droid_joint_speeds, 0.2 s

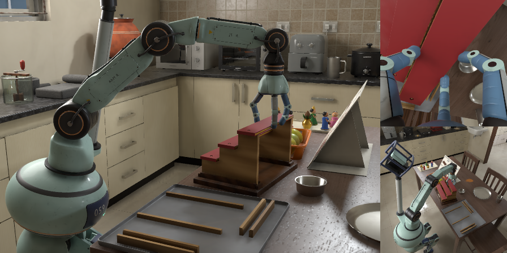R joints -14 30 56 -3 82 31, 577 141 943, 0 1 -100, 96 -28 0, 61, tips 0 -50 147, 28 19 147, -27 18 146. Torso joints 106. Base. Camera 748 -1240 1261, -29 93 -24, 95 30 -1

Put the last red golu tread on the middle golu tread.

[0.00, 0.00, 0.00, 0.00, 0.00, 0.00, 0.39, 0.000, -0.210, 0.015, 0.103, 0.115, 0.025, -0.098, 0.114, 0.025, 0.000, 0.000, 0.000, 0.00]
